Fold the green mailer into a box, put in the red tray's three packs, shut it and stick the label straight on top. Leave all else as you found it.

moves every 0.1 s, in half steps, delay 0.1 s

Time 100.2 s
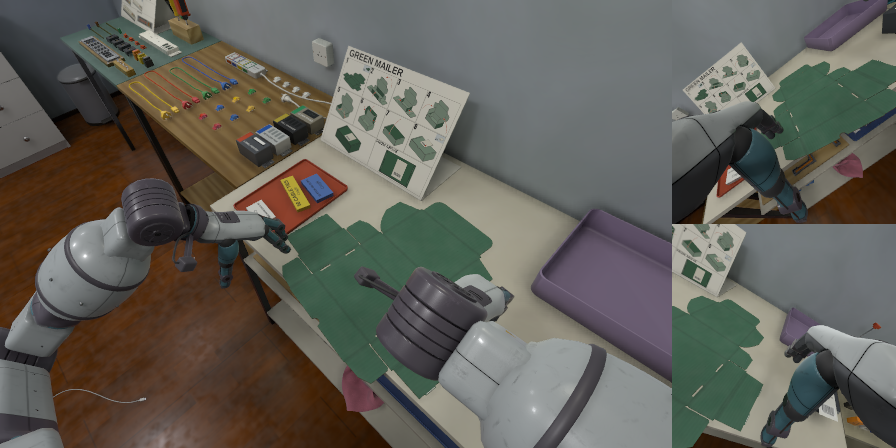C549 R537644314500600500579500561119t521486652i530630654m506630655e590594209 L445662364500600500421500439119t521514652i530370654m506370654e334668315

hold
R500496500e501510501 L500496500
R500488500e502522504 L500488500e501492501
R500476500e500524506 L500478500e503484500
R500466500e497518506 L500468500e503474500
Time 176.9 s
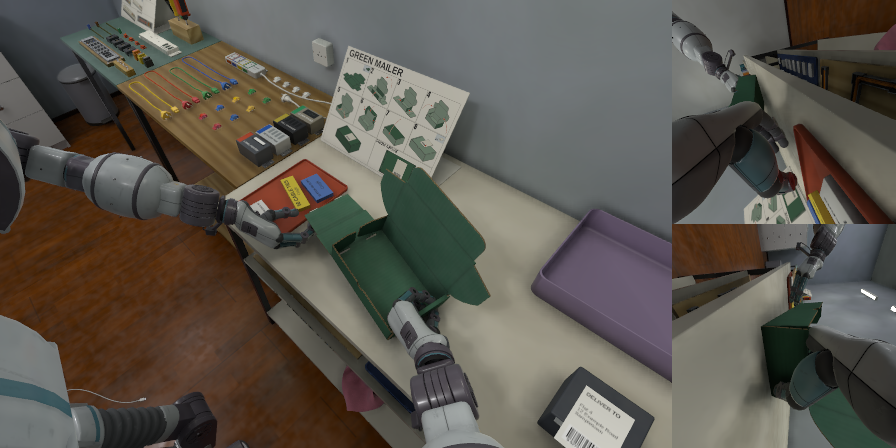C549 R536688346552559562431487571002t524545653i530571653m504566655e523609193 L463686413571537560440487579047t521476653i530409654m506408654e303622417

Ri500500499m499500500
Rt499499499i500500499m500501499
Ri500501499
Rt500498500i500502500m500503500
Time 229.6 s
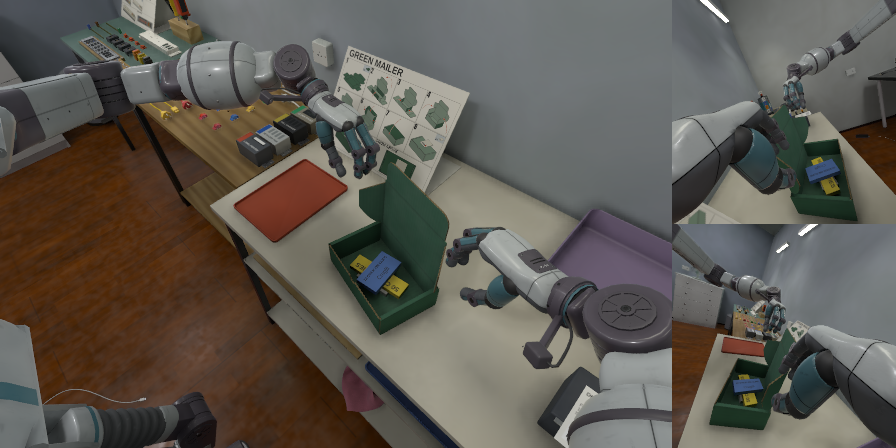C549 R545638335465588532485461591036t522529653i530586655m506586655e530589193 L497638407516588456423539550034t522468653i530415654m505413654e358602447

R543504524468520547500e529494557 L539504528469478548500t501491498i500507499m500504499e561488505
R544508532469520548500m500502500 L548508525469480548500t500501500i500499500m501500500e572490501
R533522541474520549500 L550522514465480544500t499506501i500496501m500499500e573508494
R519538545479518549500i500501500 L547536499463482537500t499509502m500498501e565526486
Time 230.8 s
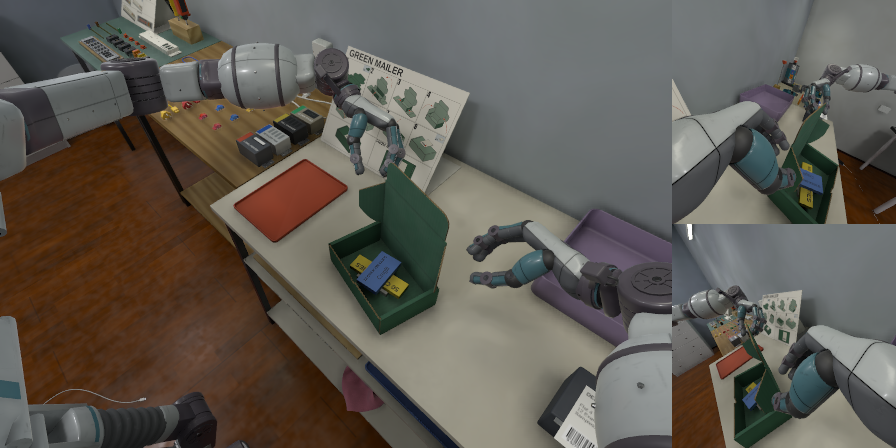C549 R554643345425564518522497598034t522531653i530585655m506586654e538592213 L509642412488564424402503518034t521469653i530415654m506414654e379603446

hold
L500500500
hold
hold
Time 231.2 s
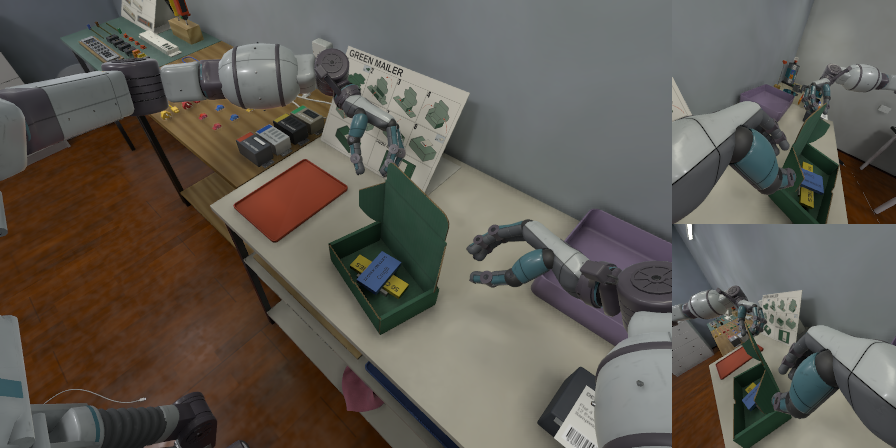C549 R554643345425564518522497598034t522531653i530585655m506586654e538592213 L509642412488564424402503518034t521469653i530415654m506414654e379603446

R484528515500510508500 L510530493493498505500
R464556530499518516500 L519560482488498508500
R459574533498516514500 L519576474489498509500
R464566530499512510500t500498500i500502500m500502500e492530509 L515562475493498505500t500502500i500498500m500499500e519528485
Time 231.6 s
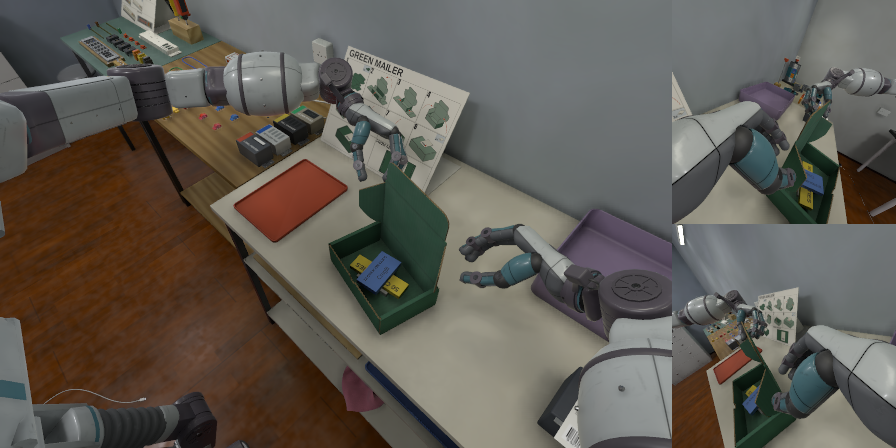C549 R550649349423560523528499596034t522531653i530585655m506586654e537596213 L511649410487560421402501518034t521469653i530415654m506414654e382608444

R464542518500514506500 L503538473497494503500m500498500
R462514506499516501500 L493512472499490501500
R469498498499518499500 L489498476501488499500m500499500
R477500501500518500500 L492500482501486499500
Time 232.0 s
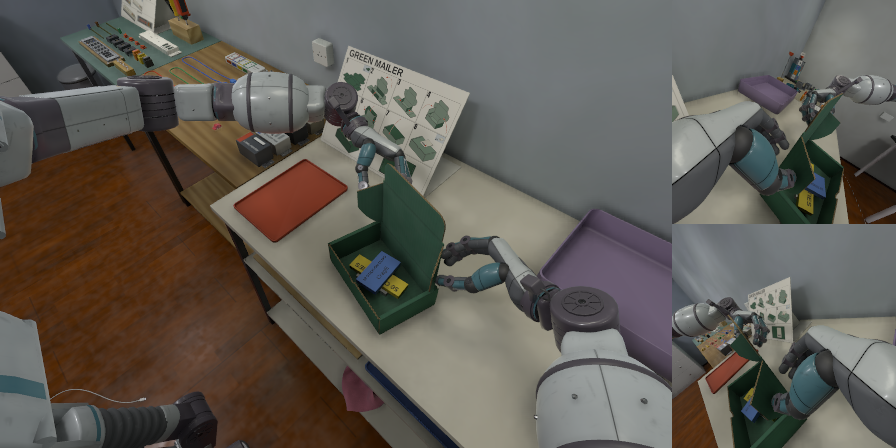C549 R543658353423556530538502593038t521529653i530587655m506587654e535599212 L513657405488557418401499513038t521471653i530413654m506413654e383612442

R483502506500516500500 L498500487500486500500
R488502508500516500500 L501502490500488500500t501500500
R488500510500518500500 L501502490500488500500
R486500509500518500500t501503500i500498500m500498500 L502500486500486500500t501498500i500501500m500502500
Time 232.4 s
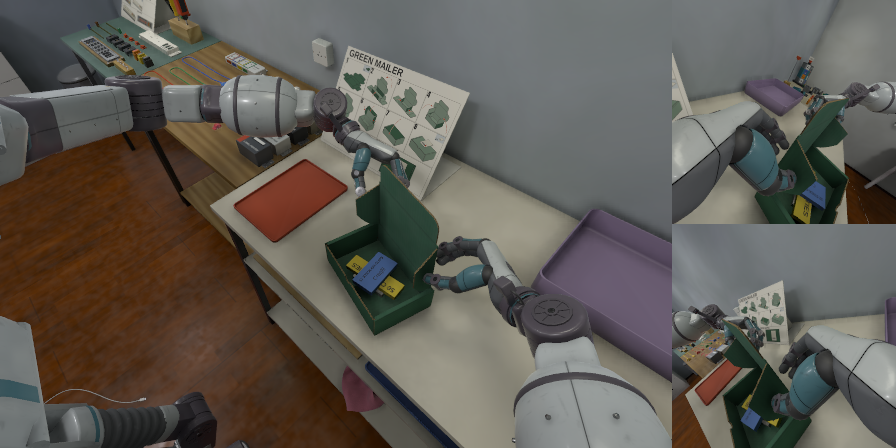C549 R539658354428557540549502587039t521528653i530587655m506587654e534597206 L512657401496557418400499504039t521472653i530413654m506413654e376611443

R486500509500516500500t501506500i500495500m500495500 L502500486500486500500t500495500i500505500m500505500
R489500512500514500500t501501500i500495500 L502500486500486500500t501500500
R491500513500514500500i500495500m500495500 L504500487500484500500i500505500m500505500
R492500512500516500500i500495500m500495500 L505500488499484499500i500505500m500505500
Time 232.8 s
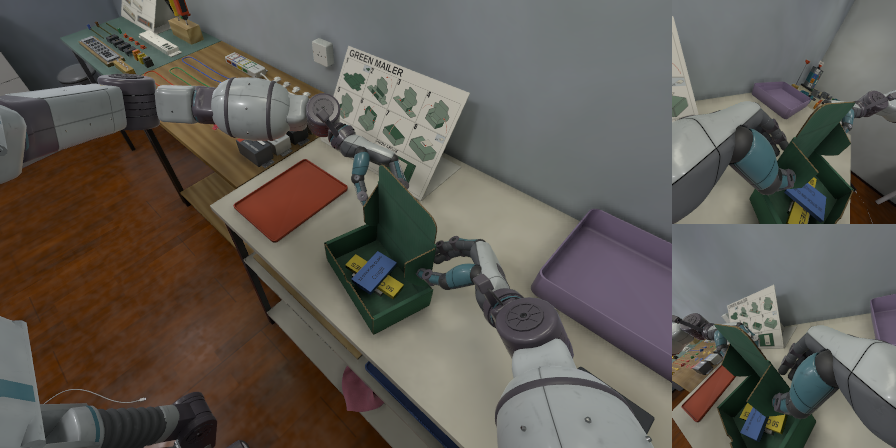C549 R537658357433557548559502580033t520530653i530583655m506584654e534595204 L513657399504557418400498494033t520470653i530417655m506416654e372611444

R493500510500518500500i500495500m500495500 L505500491499484499500i500505500m500505500
R495502509499518499500i500494500m500495500 L505500491500482500500t501499500i500505500m500505500e485482508
R498500509499516499500i500494500m500495500 L504498493501482499500i500505500m500505500e486478509
R498500509500514500500i500494500m500495500 L503498497501484499500i500499500m500505500
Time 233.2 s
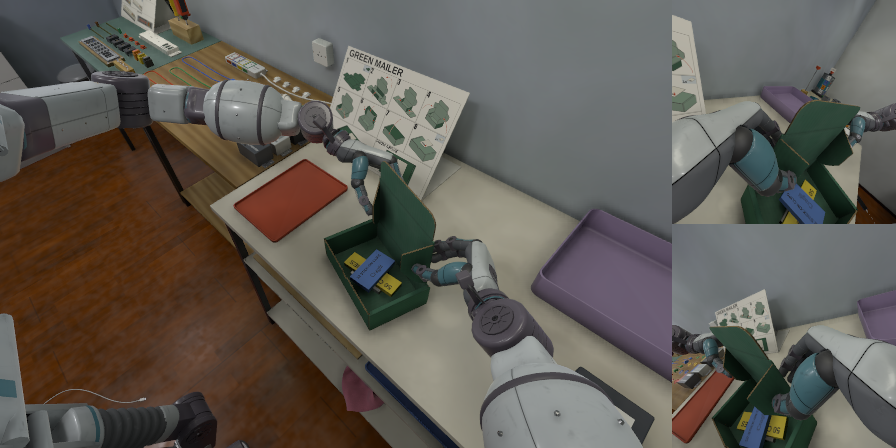C549 R536658359440557556569502572029t520528653i530577655m506578655e536587205 L514657397515557419402498481031t521473653i530422655m506422654e369609445

R497502506500514500500i500494500m500495500 L503504497500486500500m500505500
R497500506500514500500i500494500m500495500 L504502498500486500500m500505500
R503500503499514499500i500499500m500495500 L504500498500486500500t501492499i500505499m500501499
R507502501497512497500i500500499m500495500 L503498497500488500500t502479495i500514496m500504497
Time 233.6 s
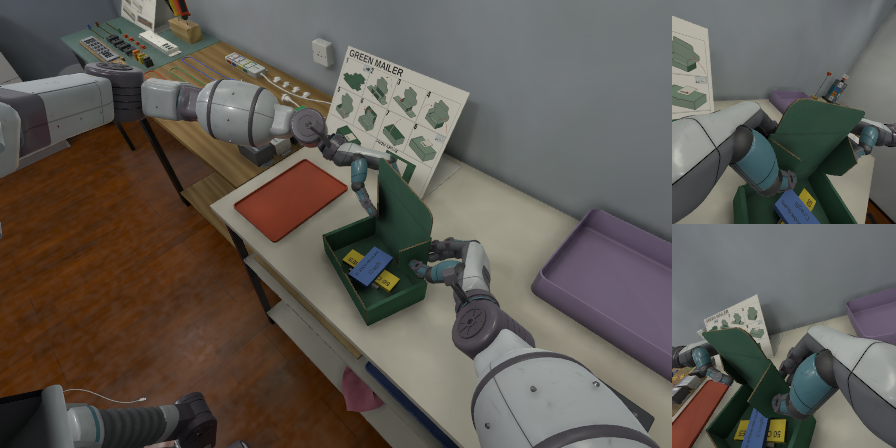C549 R535658361446556563576502564023t520527653i530571655m506572655e541572212 L516657396524557421405499470029t521473653i530421655m506428655e367605446

R507500504497508497500m500495500 L506498497t504467491i499521493m501508496
R506502505t501509499i500494498m500499499 Lt504469490i499519492m501511495
R505502507t501511499i500492499m500500499 L506500500t503479493i500516494
Rt501510499i500494499 L504502498t503479493i500518493m500508497
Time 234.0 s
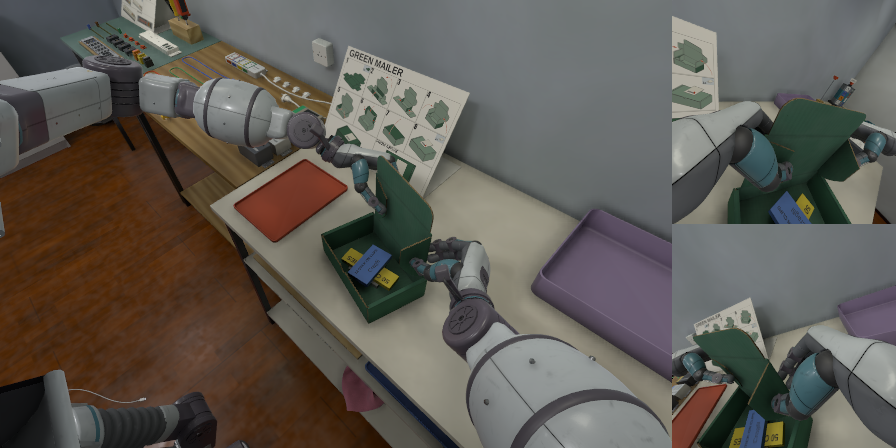C549 R536658361450557566580501560020t521528653i530570654m506566655e543563218 L517657396528557423406499465006t521457650i529431652m506432652e367603447

Rt502508499i500494499m500499500 Lt503478492i500518493m500509497
Ri500496499 L500500497t503475491i499520492m500511496
Lt503474491m501511496
Rm500499500
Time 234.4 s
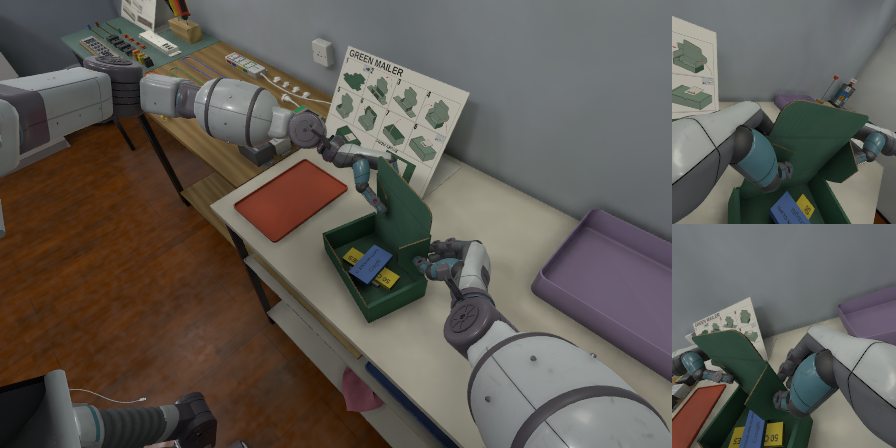C549 R537658362450557565580502560013t520533653i530566654m506566654e544563219 L517657396528557423406499465005t521458651i529433653m506433653e367603447

hold
Lt504472490m500511495
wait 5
Lt503473490m502512494
hold
hold
R496498502500494500500t501503500i500498500
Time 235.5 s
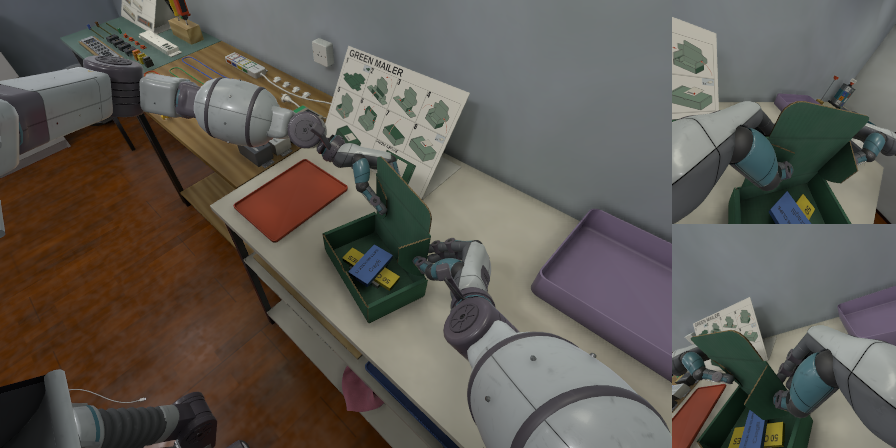C549 R537658362450557565580502560012t520533653i530565654m506565654e544563219 L517657396528557423406499465005t521459652i529433653m506434654e367603447

R492500500500488500500t500501500i500499500
R490500499501488499500t500499500i500501500m500501500
R490500499501488499500 L501502499500498500500
R490500502501488499500t501499500i500501499m500502500 L501502499
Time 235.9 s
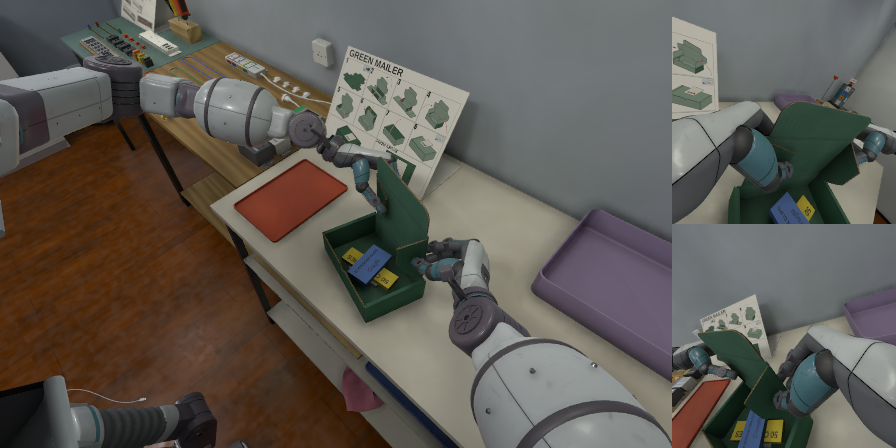C549 R535658361447557562576501565013t519532653i530566655m506565654e542568215 L517657396528557423406499465005t521459652i529434653m506434654e367603447

R493502505501488499500t501499500m500502500 Lm500513493
R494502503503488500500t501495500i500504500m500505500 L501502496
R497502500503488500500t503492500i500513500m500512500 L503502494500498500500
R499502499501488499500t504490500i500519500m500516501 L504502493
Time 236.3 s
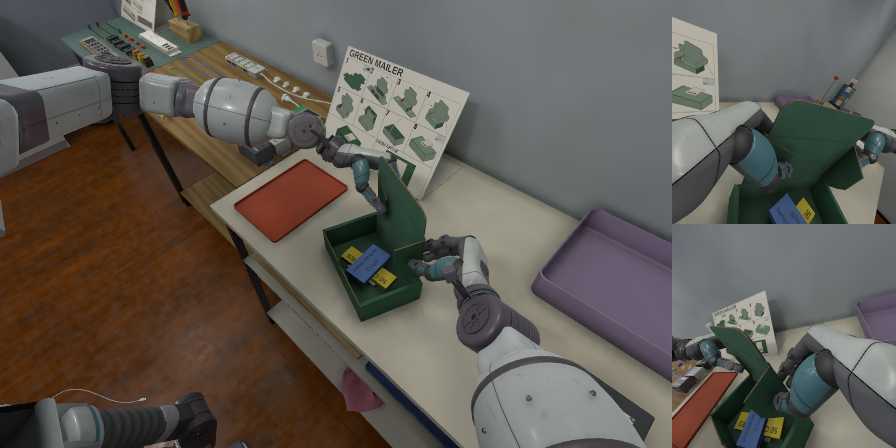C549 R534658361441558557570500572018t518530653i530569654m506568654e538585207 L517657396529557423407499464005t520459652i529434653m505433654e367602447

R497500503501486499500i500517500m500514501 L504502493500496500500
R497500506503484500500t502504500i500499500m500498500 L502502491
Rt501506500i500497500m500495500 L502502491500496500500m502514492
R501500501500500500500 L504502493500494500500e510478507
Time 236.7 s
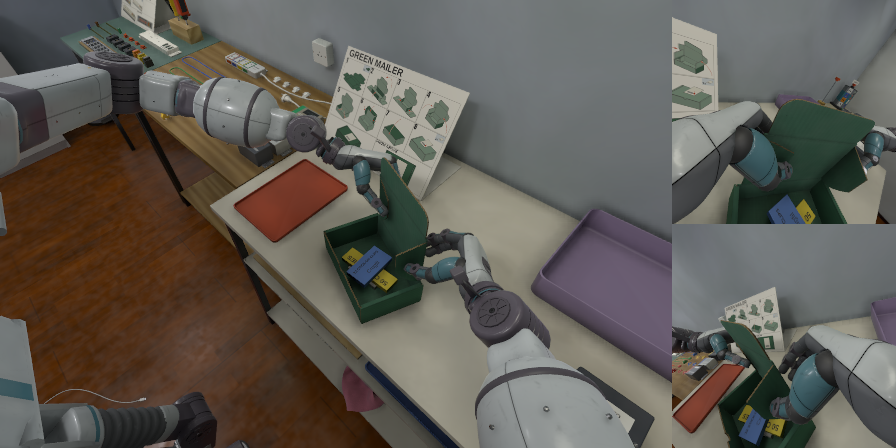C549 R533658361436558550561499579043t521521653i530586654m506583655e534597206 L518657395530557424407499463005t520459652i529434653m504433654e368601448

R504500501500506500500i500497500m500496500 L504502493500494500500
R506500503500508500500t501502500i500496500m500495500 L504504490
R504502504500510500500m500495500 L504504490501496501500
R506500505500514500500i500496500m500495500 L504504490500494503500
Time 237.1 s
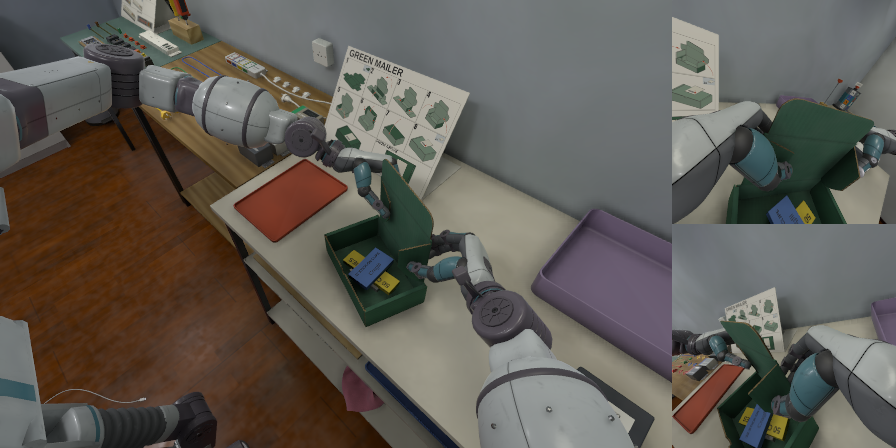C549 R534658361437558552563499578032t520525653i530579654m506575655e534596206 L519657393533557425408500460005t520459652i529434653m504434654e369598449

R507500504500516500500i500496500m500495500e520446510 L504504490499494501500t504474490i500518492m503515491
R507500501500516500500i500496500m500495500e525434517 L504502493500496500500e503502500
R503500503500512500500i500496500m500495500 L504502493500496500500e501506499
R506498503500510500500i500496500m500495500e527412539 L504502493500496500500e498514496
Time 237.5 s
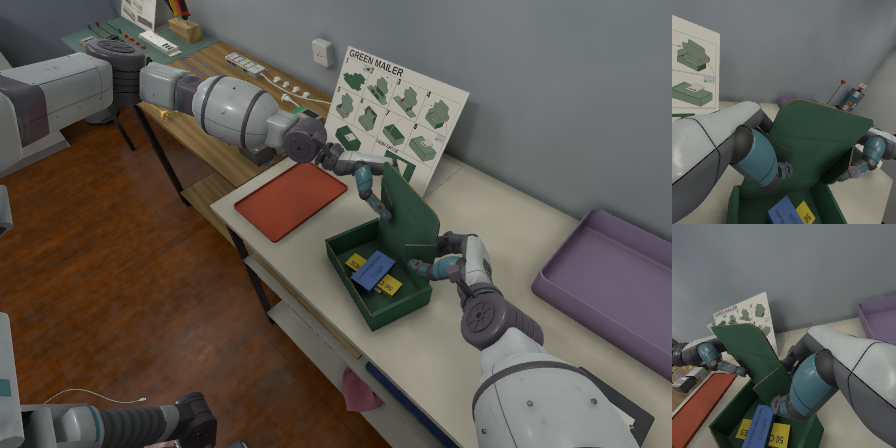C549 R535659362442558558571499571026t521525653i530575654m506569655e538587208 L519657391535557426410499457005t521459652i531434653m504434654e370596449

R513500498500510500500i500496500m500500499e520430529 L502502491500496500500e495522493
R514500497i500495500e506474508 L502502491501496501500e494526492
R510500498500500500500i500495500m500502500e495514493 L502502491501494501500e494528492
R511500500500496500500i500495500e488542481 L505502491e493528490
